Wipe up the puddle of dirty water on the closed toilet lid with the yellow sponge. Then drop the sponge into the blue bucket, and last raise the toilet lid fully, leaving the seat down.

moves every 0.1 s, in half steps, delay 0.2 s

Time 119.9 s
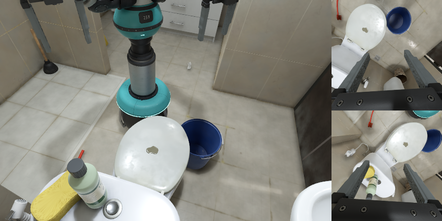C550 R447571352501600500588500547080e415542403 L543583390500600500588500547080e552536456

hold
R500506500 L500506500
R500518500e500518500 L500518500e500518500
R500530500e502532501 L500530500e498534499
R500532500e502534501 L500532500e498536499
R500520500e502522501 L500522500e500522500
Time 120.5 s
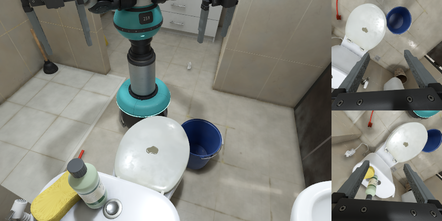C550 R447575352501600500588500547080e415545402 L543587390500600500588500547080e552539456

hold
hold
hold
hold
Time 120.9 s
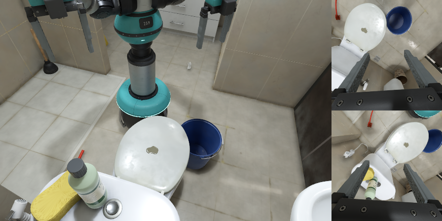C550 R447577352501600500588500547080e415548403 L543589390500600500588500547080e552542456

R502514487494506499460 L500500500
R502526472487514500460
R505538458482522500460
R506544450478526500462
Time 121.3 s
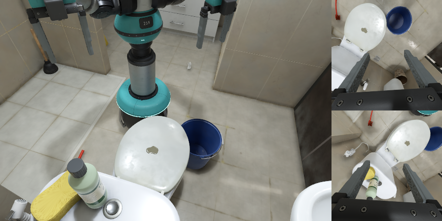C550 R447580349500600495590502543068e414549402 L543589390500600500588500547080e552542456

R506548445474526499500
R505546444474528499500
R505546444474528499500
R507548444474528499500
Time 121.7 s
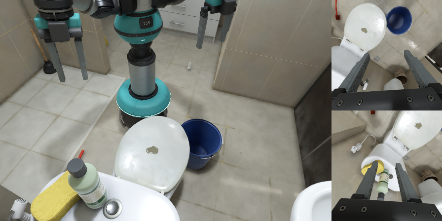C550 R448589338498597478597508523032e411553401 L543589390500600500588500547080e552542456

R506546445474528499500
R505546444473528500500
R505546444473528500500
R504546446474528499500
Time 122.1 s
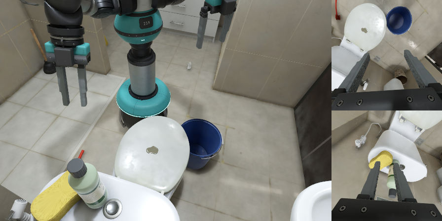C550 R450600326491592461600510500030e411557399 L543589390500600500588500547080e552542456

R506546447474528499500e518524482
R504546446473528500500
R503546444473528500500
R500546445474526499500e531536477
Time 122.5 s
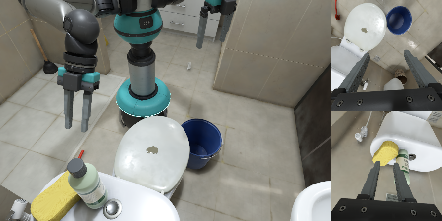C550 R450610314481583447597508478030e416561395 L543589390500600500588500547080e552542456

R492552443476524499500
R483554443479522499500
R481542456483516498500
R483528470489510499500
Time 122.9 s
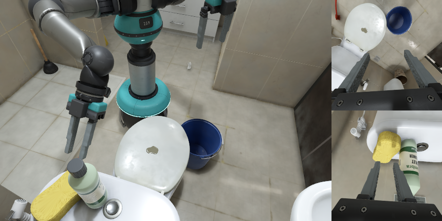C550 R449621302471573438591502459030e423569390 L543589390500600500588500547080e552542456

R490514484
R498506495497502501500
hold
hold
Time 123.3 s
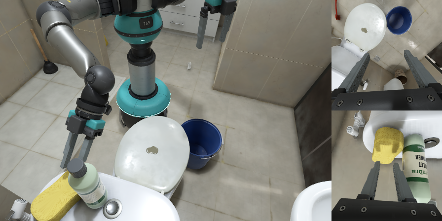C550 R446625298467570436589500455030e426572389 L543589390500600500588500547080e552542456

R491518487
R482536473500498500500
R482548473
R489542481
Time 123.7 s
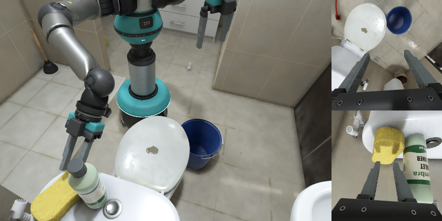C550 R444628295467569436589500455030e427575388 L543589390500600500588500547080e552542456

R494534488
R496526494
R493516505
R488512516503500499500
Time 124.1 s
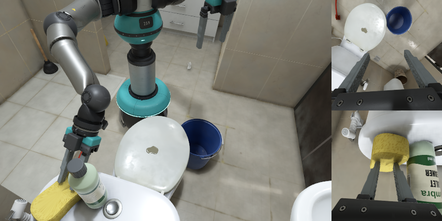C550 R443635292468569435589500455030e428579387 L543589390500600500588500547080e552542456

R483510525e461502508
R482506529e455506510
R482500527e465498508
R485490522502500501500
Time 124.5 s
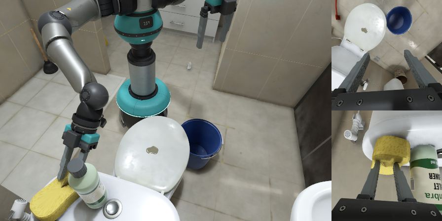C550 R440636296468569435590499456030e422579388 L543589390500600500588500547080e552542456

R491482514
R496476505
R500480500
R500492500
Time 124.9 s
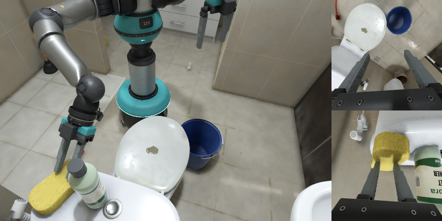C550 R439632299468569435590500456030e418577390 L543589390500600500588500547080e552542456

hold
hold
R499500497500508500540
R498502495500514500540
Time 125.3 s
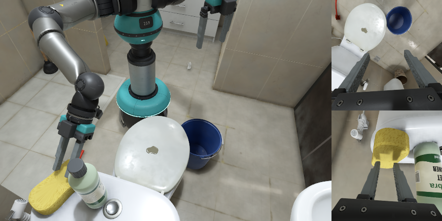C550 R439631299468570436590500456030e418576390 L543589390500600500588500547080e552542456

R499502493500516500540
R498502495500518500535
R498502495500518500500
R498504495499516502500
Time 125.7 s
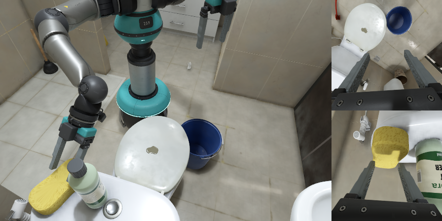C550 R438631298461570440584500445063e424577388 L543589390500600500588500547080e552542456

R496514494
R496524494500504500500
R495534493
R495536491
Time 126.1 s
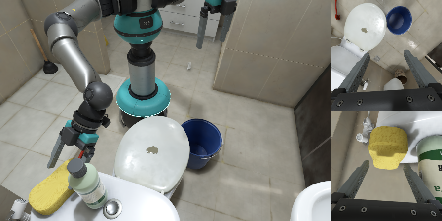C550 R437634297456570443579500439080e429580387 L543589390500600500588500547080e552542456

R495534493
R495526493
R497516496
hold
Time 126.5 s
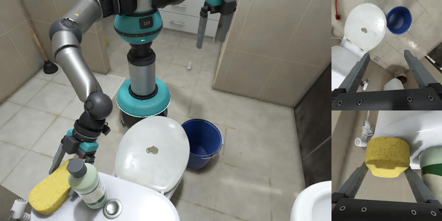C550 R436641295456570443579500439080e431584386 L543589390500600500588500547080e552542456

hold
hold
R500500500500500500460
hold
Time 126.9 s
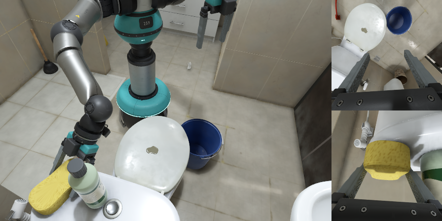C550 R436642295456569443579500439080e431584386 L543589390500600500588500547080e552542456

hold
hold
hold
hold
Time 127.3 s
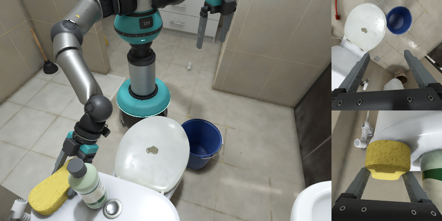C550 R436642295456569443579500439055e431584386 L543589390500600500588500547080e552542456

hold
hold
hold
R500502500500500500493
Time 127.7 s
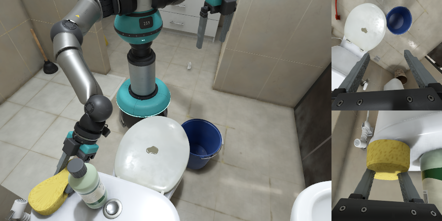C550 R436642295456569443579500439045e431584386 L543589390500600500588500547080e552542456

R500502500500500500504
hold
hold
hold
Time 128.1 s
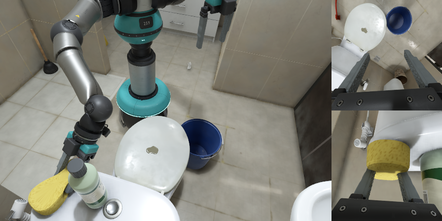C550 R436642295456569443579500439044e431584386 L543589390500600500588500547080e552542456

hold
R504482506500498500500
R510464520
R522464546500498500500
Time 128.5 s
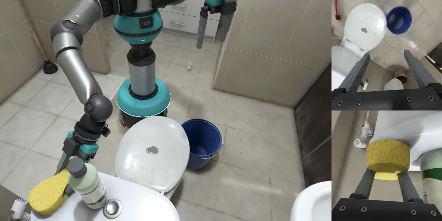C550 R437641295456570443580500440044e430583386 L543589390500600500588500547080e552542456

R531480573500498500500
R539492590500498500500
R542496598500498500500
R543500599502498501500
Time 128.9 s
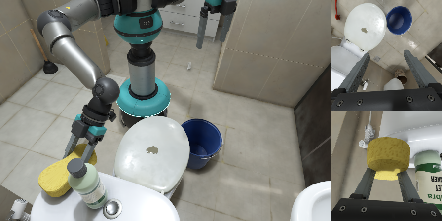C550 R443636309458569441581499441044e421577389 L543589390500600500588500547080e552542456

R543500599502498501500
R543502599502498501500e501484503
R545504600500498500500
R550516593500496500500
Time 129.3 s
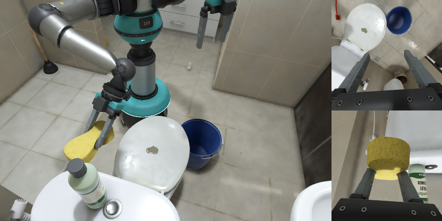C550 R453636330460569441582500443044e418574390 L543589390500600500588500547080e552542456

R558530583502492501500
R564552564502488501500
R567568546500486500500
R565582527500484500500
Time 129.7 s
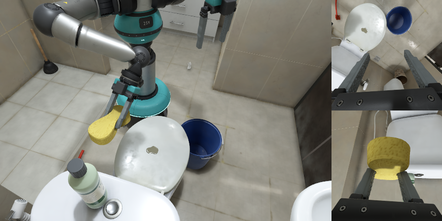C550 R466642348463569438586500448044e426575388 L543589390500600500588500547080e552542456

R565588513500482500500
R563590508501482498500
R564590506501482498500
R564590506501482498500
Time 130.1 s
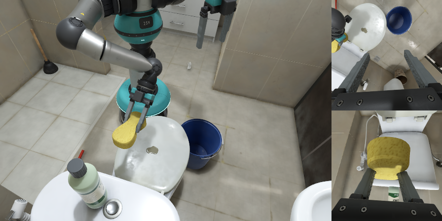C550 R479660352470569434591500459044e439585386 L543589390500600500588500547080e552542456

R564590506501482498500
R563590508501480498500
R563590508500480500500
R565590507498482499500
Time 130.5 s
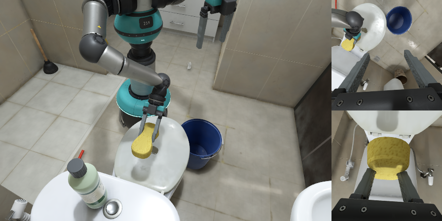C550 R493680353479570431596500471044e452598388 L543589390500600500588500547080e552542456

R564588506499482497500
R556586507501484498500
R548582506501486498500
R536574504500490500500
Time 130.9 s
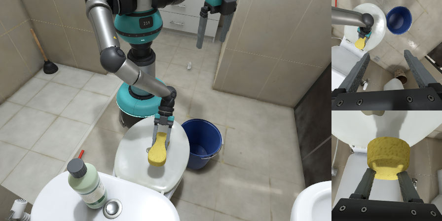C550 R506699354488569429599500483044e464612394 L543589390500600500588500547080e552542456

R521564501500492500500
R509554500
R503546499
R503540499
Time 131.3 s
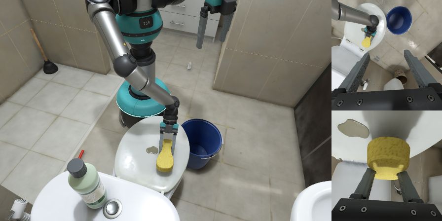C550 R511714355492570429599500489044e470623403 L543589390500600500588500547080e552542456

R502534501
R500520500
hold
hold
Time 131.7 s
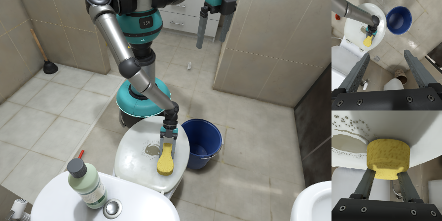C550 R511720354492569428599500489044e472629408 L543589390500600500588500547080e552542456

hold
R496504503
R480506506
R454506507501502498500
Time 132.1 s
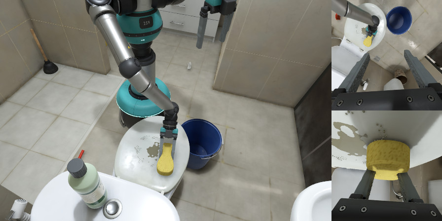C550 R511720355492569428599500489044e472629408 L543589390500600500588500547080e552542456

R432506507
R421506508502502501500
R418504509
R418504509
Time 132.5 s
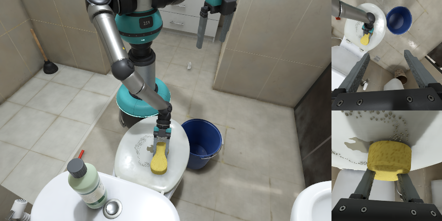C550 R500721356493569428599499489044e463626401 L543589390500600500588500547080e552542456

R416506508
R418506509
R421504517
R428504530
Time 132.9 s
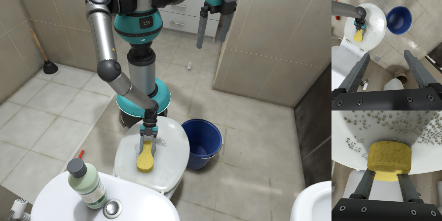C550 R484721358493570428599499489044e451623396 L543589390500600500588500547080e552542456

R450504549
R475504566
R502504574
R523504571
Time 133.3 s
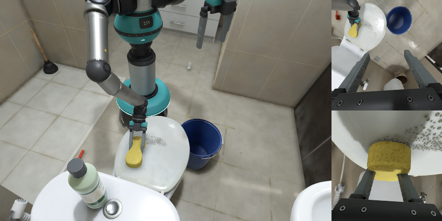C550 R474721367492569428599499488044e445623395 L543589390500600500588500547080e552542456

R546504551
R564504524
R575504505
R579502498
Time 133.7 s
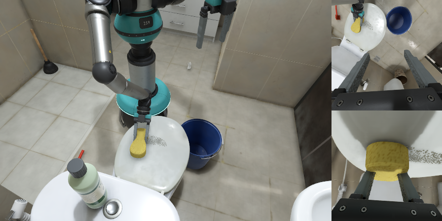C550 R483721377491569428599500488044e452627398 L543589390500600500588500547080e552542456

R581502497
R580502494
R579502494
R579502494
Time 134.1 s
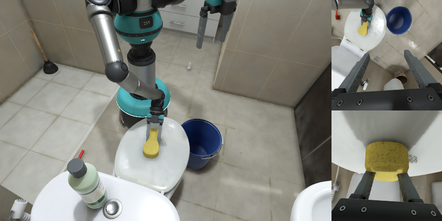C550 R499721375491569429599500488044e463628403 L543589390500600500588500547080e552542456

R566502496
R550502498
R530502499
hold
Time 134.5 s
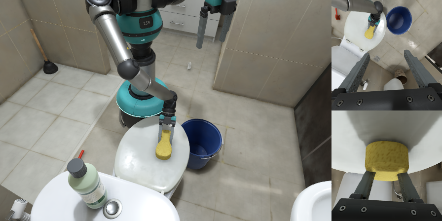C550 R512721374491569429599500487044e472630409 L543589390500600500588500547080e552542456

hold
R502502501
R500498500500500500500
R506484505500496500500
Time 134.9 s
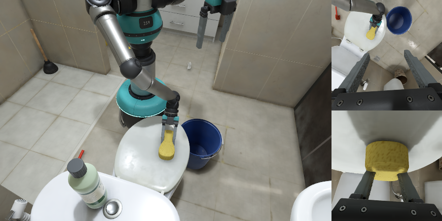C550 R513721374491570429599500488044e473630410 L543589390500600500588500547080e552542456

R516466512503494499500
R531452524502486501500
R543452536504476502500
R549468541505470503500
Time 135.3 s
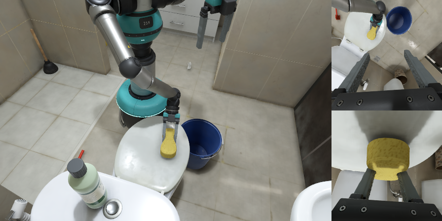C550 R517715376496570429600500494044e473626406 L543589390500600500588500547080e552542456

R552486543505468504500
R553498546505464504500
R553498546505464503500
R554498544506464501500
